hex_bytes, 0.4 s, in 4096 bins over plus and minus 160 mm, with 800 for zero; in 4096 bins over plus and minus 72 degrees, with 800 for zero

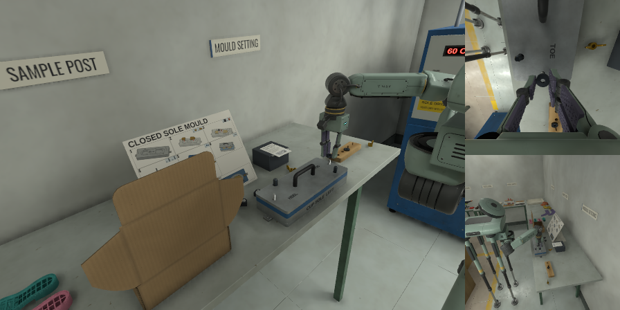R 327 420 814, 0 100 0, -63 0 78, 23. Base. Camera 531, -4 44 90, 100 9 0

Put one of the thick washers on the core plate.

7FC7FE8C3800800800E3C800800800
